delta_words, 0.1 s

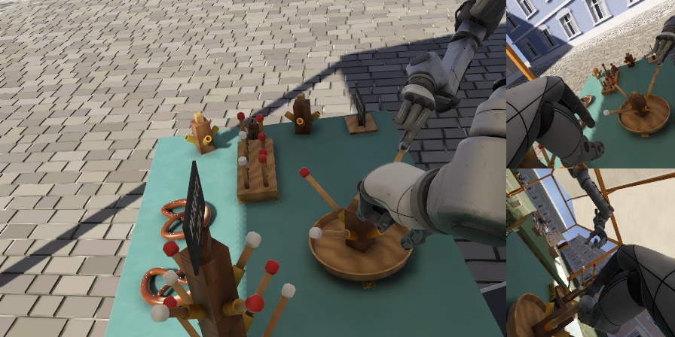R 243 584 928, -53 64 -55, -3 -66 -75, 6, tips 16 34 134, 17 64 136, 7 49 68, -11 47 60. L 128 450 514, 0 96 29, 50 25 -83, 12, tips 15 -31 134, 16 -71 136, 7 -47 80, -11 -44 71. Base. Camera 772, -7 54 84, 99 13 0

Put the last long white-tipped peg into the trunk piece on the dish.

R left 1 away 1 tipaway 0 close 6t501514495i502485495m500500500r500499500 L right 0 open 1t500500500i500500500m500500500r500500500 B500500500
